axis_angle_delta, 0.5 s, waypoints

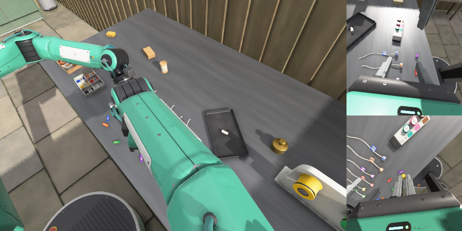R 459 -175 955, -6 7 -100, -74 -67 0, 8. L 530 -70 926, -23 -69 -68, -95 31 1, 62. Camera 349 -451 1457, 38 46 -80, 68 -73 -9

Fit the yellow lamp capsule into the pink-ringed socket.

right position: 2.1 -7.3 -0.1; rotation: -0.56 -0.65 0.51 27.0; gripper: 0.0
left position: 0.0 -0.5 0.1
